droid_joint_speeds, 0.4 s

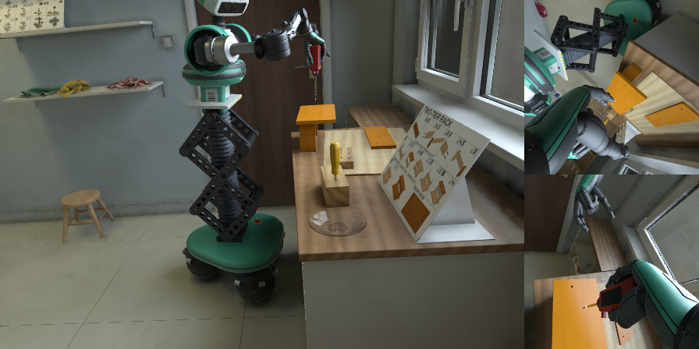R joints 94 21 -74 105 76 -73 30, 425 103 1117, -1 1 -100, 59 81 0, 33, tips -2 21 122, 22 65 124, 5 72 125, -12 78 121, -27 68 109. L joints 53 82 -40 92 -49 90 0, 459 345 1090, 61 -65 -44, 76 35 54, 88, tips 15 5 124, 24 -98 125, 6 -98 125, -10 -40 66, -21 -39 60. Torso joints 295. Base. Camera 504 -1766 1291, -18 92 -36, 98 16 -9

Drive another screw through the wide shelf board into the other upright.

[0.00, -0.40, -0.11, -0.23, -0.12, 0.07, 0.08, 0.81, 0.000, 0.000, 0.000, 0.000, 0.000, 0.000, 0.000, 0.000, 0.000, 0.000, 0.000, 0.000, 0.000, 0.000, 0.000, 0.00, 0.00, 0.00, 0.00, 0.00, 0.00, 0.00, 0.08, 0.000, 0.000, 0.000, 0.000, 0.000, 0.000, 0.000, 0.000, 0.000, 0.000, 0.000, 0.000, 0.000, 0.000, 0.000, 0.000, 0.000, 0.000, 0.000]
